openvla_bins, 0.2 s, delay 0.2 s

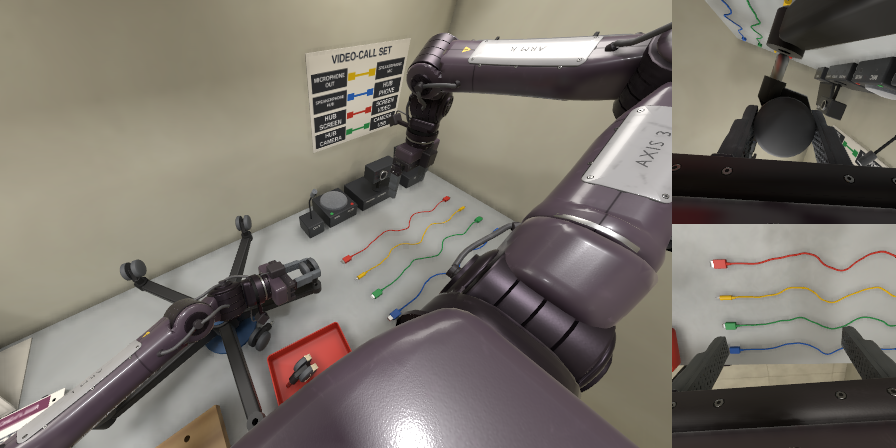R 195 -109 613, 0 68 73, 77 -46 43, 110. L -69 118 602, 79 -23 56, -61 -38 70, 49. Base. Camera 686, 0 -68 -74

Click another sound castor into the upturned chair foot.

128 128 128 128 128 128 255 128 131 130 128 128 128 92 128 128 128
